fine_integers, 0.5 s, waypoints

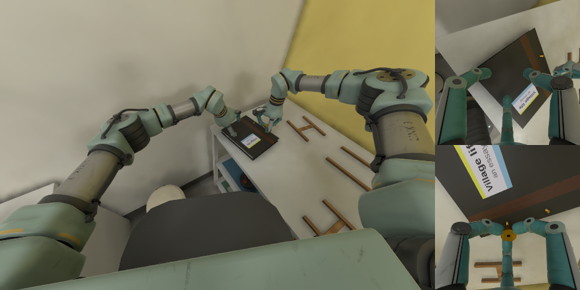R 584 -329 830, 0 0 -100, 94 -35 0, 18, tips 0 -16 131, 16 8 131, -15 8 131. L 606 -159 843, 27 -45 -85, 44 -73 53, 64, tips 0 40 146, 35 -21 147, -34 -21 147. Base. Head -8 51. Camera 103 -13 1340, 62 -9 -78, -14 -99 0
58356,-32875,82960,25761,17950,-35,1771,0,-1551,13067,1602,821,13097,-1502,807,13129,60564,-15882,84260,25067,6931,1936,6416,0,3964,14647,3489,-2055,14693,-3443,-2057,14702,0,0,0,-1409,8887

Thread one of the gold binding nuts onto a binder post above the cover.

58394,-33219,80519,25822,17996,59,252,100,-899,12658,301,123,12188,-463,456,12520,60660,-15960,82331,25070,6927,1936,6447,0,3988,14652,3480,-2035,14687,-3415,-2027,14696,4,6,-1,-1406,8887
